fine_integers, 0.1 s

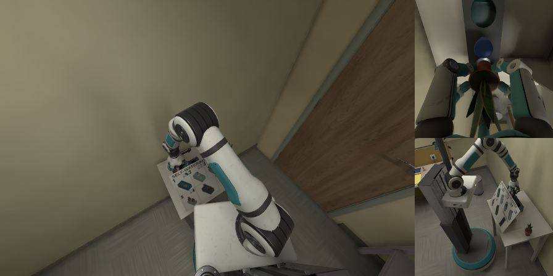R 486 325 152, 1 0 -100, -89 45 -1, 57, tips 0 -35 147, 34 -11 146, 22 30 147, -22 30 146, -34 -11 147. Base. Camera 18 181 1003, 63 -7 -77, -11 -99 0
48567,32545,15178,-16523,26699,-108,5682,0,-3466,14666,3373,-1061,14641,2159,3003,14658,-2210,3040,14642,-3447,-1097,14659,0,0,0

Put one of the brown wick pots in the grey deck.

48567,32557,12755,-16524,26702,-106,4231,0,-2540,14329,2168,-690,14209,1323,1887,14147,-1411,1938,14239,-2235,-621,14252,-4,-3,1
